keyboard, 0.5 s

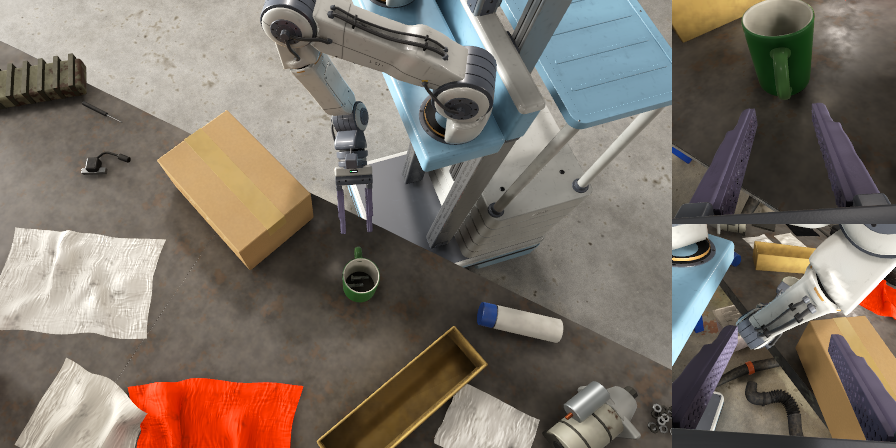R -46 703 726, 26 45 -85, -92 -16 -36, 80. L 42 994 386, 6 51 -86, -100 0 -7, 48. Camera 1066, 0 93 37, 100 0 0

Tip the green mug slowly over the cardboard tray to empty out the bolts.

L> d2 f19 s33
